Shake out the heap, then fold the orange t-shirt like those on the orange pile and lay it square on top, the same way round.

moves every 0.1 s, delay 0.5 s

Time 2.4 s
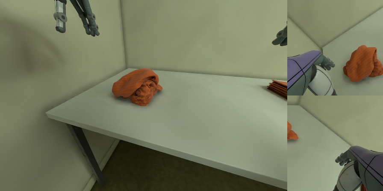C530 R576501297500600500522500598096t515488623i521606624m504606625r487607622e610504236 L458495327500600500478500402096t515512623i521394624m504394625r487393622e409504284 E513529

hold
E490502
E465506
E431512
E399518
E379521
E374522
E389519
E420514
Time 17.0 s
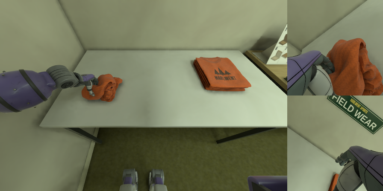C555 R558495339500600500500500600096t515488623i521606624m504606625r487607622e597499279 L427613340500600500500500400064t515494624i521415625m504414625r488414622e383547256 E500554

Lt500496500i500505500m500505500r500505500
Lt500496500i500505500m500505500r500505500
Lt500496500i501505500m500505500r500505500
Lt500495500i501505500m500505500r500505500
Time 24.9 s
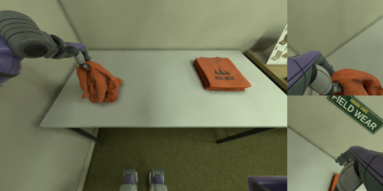C555 R558495339500600500500500600096t515488623i521606624m504606625r487607622e597499279 L438570338500599514499514401002t514465625i521447626m505448626r487451622e381535257 E500554

L518455505506504500500
L520451505507504500500
L520450505507504499500e510485518
L519450505507504499500e510483517
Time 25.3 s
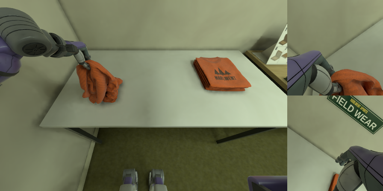C555 R558495339500600500500500600096t515488623i521606624m504606625r487607622e598499279 L440566338501599516499516401002t514465625i521447626m505448626r487451622e382535258 E500554

L520449505507504499500
L520450505507504499500
L520451505507504499500
L520450505507504499500
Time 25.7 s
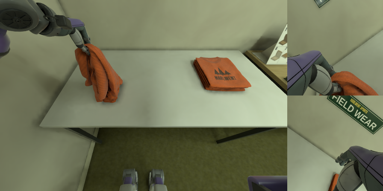C555 R558495339500600500500500600096t515488623i521606624m504606625r487607622e597499279 L448547341503597525494525403002t514465625i521447626m505448626r487451622e385530265 E500554

L520450505507504500500e517478517
L519451505507503499500e518476515
L520450506508504498500
L520449506510504498500
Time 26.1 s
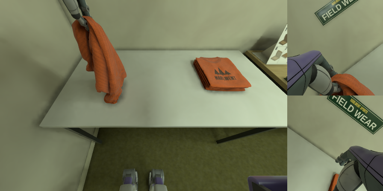C555 R558495339500600500500500600096t515488623i521606624m504606625r487607622e597499279 L456526343505594534489535407002t515465625i521447626m505448626r487451622e391523273 E500554

L519451506510504498500
L519452506510504497500
L519451506510504497500
L519451506510504497500e518479506
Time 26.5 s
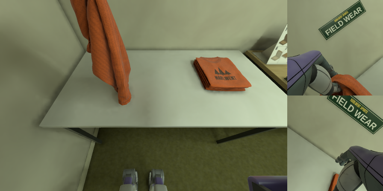C555 R558494339500600500500500600096t515488623i521606624m504606625r487607622e597499279 L464505346509590543484544411002t515464625i521447626m505448626r487451622e398514280 E500554

L519451507510504497500e518478504
L519451507511504497500
L519451507511504497500
L519450507511504497500
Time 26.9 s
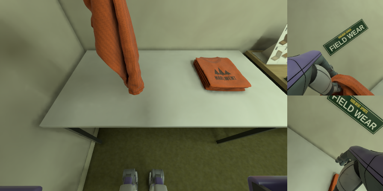C555 R558495339500600500500500600096t515488623i521606624m504606625r487607622e597499279 L473484349514583554481556419002t515464625i521447626m505448626r487451622e406507284 E500554

L518454506510503497500
L515461505508503497500
L511472504506502498500t506458477
L506485502504501499500
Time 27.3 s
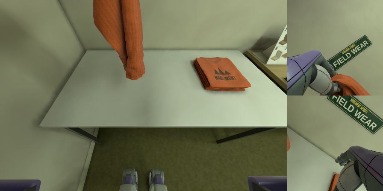C555 R558495339500600500500500600096t515488623i521606624m504606625r487607622e597499279 L481463352521574564479568429002t515464625i521447627m505448626r487451622e415498286 E500554

hold
hold
L499500501
hold
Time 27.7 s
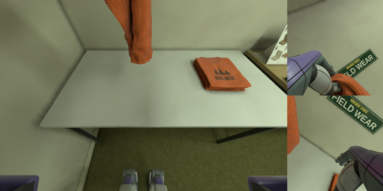C555 R558495339500600500500500600096t515488623i521606624m504606625r487607622e597499279 L487447355526566571478575438002t515464625i521446627m505448626r487451622e424491288 E500554

hold
E500499
E500487
E500461
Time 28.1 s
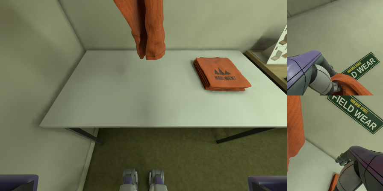C555 R558495339500600500500500600096t515488623i521606624m504606625r487607622e597499279 L488445355526564572478577439002t515464625i521446627m505448626r487451622e425491288 E500554

E500427
E500398
E500385
E500392
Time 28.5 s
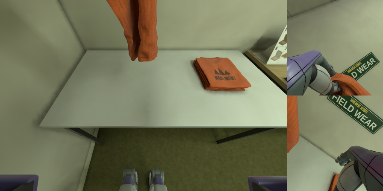C555 R558495339500600500500500600096t515488623i521606624m504606625r487607622e597499279 L488445355526564572478577439002t515464625i521446627m505448626r487451622e425491288 E500554

E500418
hold
hold
hold
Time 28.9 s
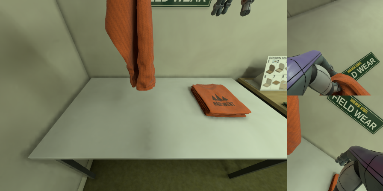C538 R559501335500600500500500600096t515488623i521606624m504606625r487607622e597506275 L488452352526564572478577439002t515464625i521446627m505448626r487451622e425497285 E500537

hold
hold
hold
hold
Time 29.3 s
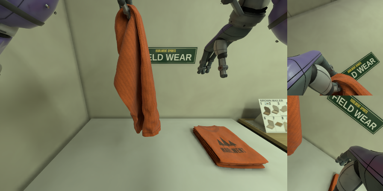C518 R559510334500600500500500600096t515488623i521606624m504606625r487607622e598515274 L488461351527564572478577439002t515464625i521446627m505448626r487451622e425506284 E500518

hold
hold
hold
hold
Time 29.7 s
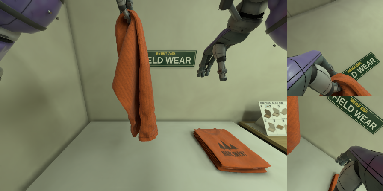C518 R559510334500600500500500600096t515488623i521606624m504606625r487607622e598515274 L488461351527564572478577439002t515464625i521446627m505448626r487451622e425506284 E500517

hold
hold
hold
hold
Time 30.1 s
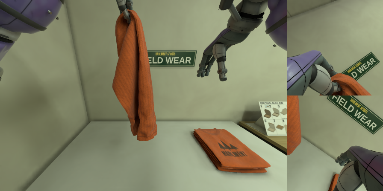C518 R559510334500600500500500600096t515488623i521606624m504606625r487607622e598515274 L488461351527564572478577439002t515464625i521446627m505448626r487451622e425506284 E500517

hold
hold
hold
hold
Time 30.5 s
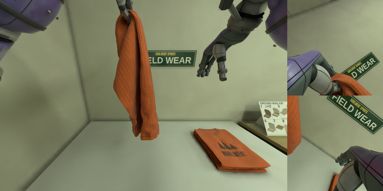C518 R559510334500600500500500600096t515488623i521606624m504606625r487607622e598515274 L488461351527564572478577439002t515464625i521446627m505448626r487451622e425506284 E500517

hold
hold
hold
hold
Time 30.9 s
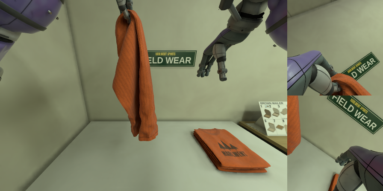C518 R559510334500600500500500600096t515488623i521606624m504606625r487607622e598515274 L488461351527564572478577439002t515464625i521446627m505448626r487451622e425506284 E500517

hold
hold
hold
L499502498500503500500
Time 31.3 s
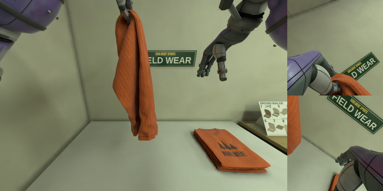C518 R559510334500600500500500600096t515488623i521606624m504606625r487607622e598515274 L488461351527564572478577439002t515464625i521446627m505448626r487451622e425506284 E500517

L499504495500507500500
L497507493500511501500
L497508491499513501500
L496509491499514501500e486511499
L497509491499515501500
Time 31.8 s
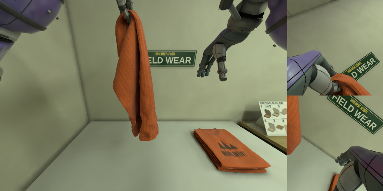C518 R559510334500600500500500600096t515488623i521606624m504606625r487607622e597515274 L488461351527564571477577440002t515464625i521446627m505448626r487451622e424507284 E500517

L496510491499516501500
L497510491499515501500
L497509491500515501500
L497509491499515502500
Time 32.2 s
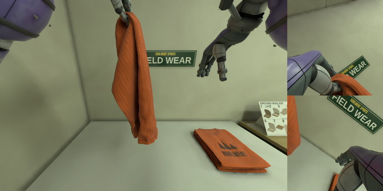C518 R559510334500600500500500600096t515488623i521606624m504606625r487607622e598515274 L488464347538565565466576444002t515464625i521446627m505448626r487451622e419511284 E500517

L497510491499515502500
L497509491499515501500
L497510492499515501500
L497510491499515501500
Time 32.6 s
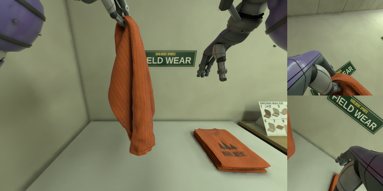C518 R559510334500600500500500600096t515488623i521606624m504606625r487607622e598515274 L487469343550567555453575452002t516464625i521446627m505448626r487451622e416517285 E500517

L498510491499515502500
L498510491499515502500
L498509491499515501500
L498510492499515501500
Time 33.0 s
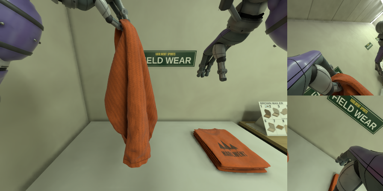C518 R559510334500600500500500600096t515488623i521606624m504606625r487607622e598515274 L486473339559568542442573463002t516464625i521446627m505448626r487452622e415522286 E500517

L498510492499515502500
L498510492499515502500
L498510491499515502500
L497509491499515501500
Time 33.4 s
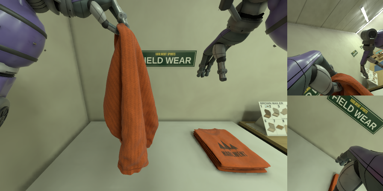C518 R559510334500600500500500600096t515488623i521606624m504606625r487607622e598515274 L485477335566570528434571476002t517464625i521446627m505448626r487452622e417525288 E500517

L498509491499515501500
L498509492499515502500
L499510491499515502500
L499509491499514502500
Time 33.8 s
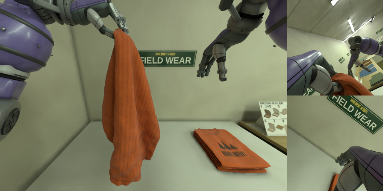C518 R559510334500600500500500600096t515488623i521606624m504606625r487607622e598515274 L484481331568572513429570489002t517464625i521446627m505448626r487452622e420527290 E500517

L499508493499512501500
L499506495499509501500e504497501
hold
L499500499500502501500
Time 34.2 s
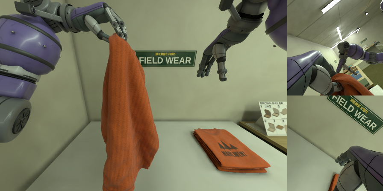C518 R559510334500600500500500600096t515488623i521606624m504606625r487607622e598515274 L484486326568573497427568505002t517464625i521446627m505448626r487452622e424527292 E500517

hold
L500499500500500500500
hold
L500500500
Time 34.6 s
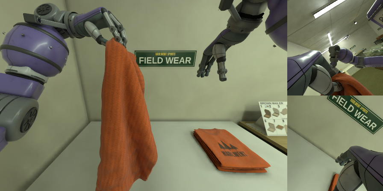C518 R559510334500600500500500600096t515488623i521606624m504606625r487607622e598515274 L483488324566574488427567513002t517464625i521446627m505448626r487452622e426527292 E500517

hold
hold
hold
hold
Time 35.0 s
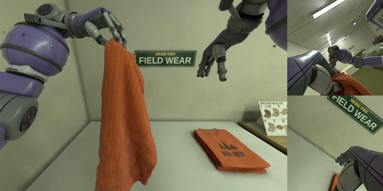C518 R559510334500600500500500600096t515488623i521606624m504606625r487607622e598515274 L483488324566574488427567514002t517464625i521446627m505448626r487452622e426526292 E500517

hold
hold
hold
hold
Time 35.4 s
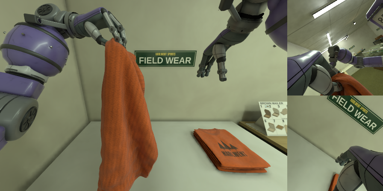C518 R559510334500600500500500600096t515488623i521606624m504606625r487607622e598515274 L483488324566574488427567514002t517464625i521446627m505448626r487452622e426526292 E500517

hold
hold
hold
hold
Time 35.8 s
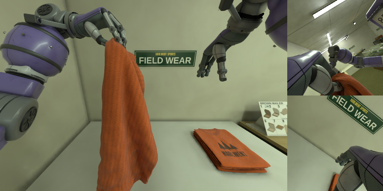C518 R559510334500600500500500600096t515488623i521606624m504606625r487607622e598515274 L483488324566574488427567514002t517464625i521446627m505448626r487452622e426526292 E500517

hold
hold
hold
hold
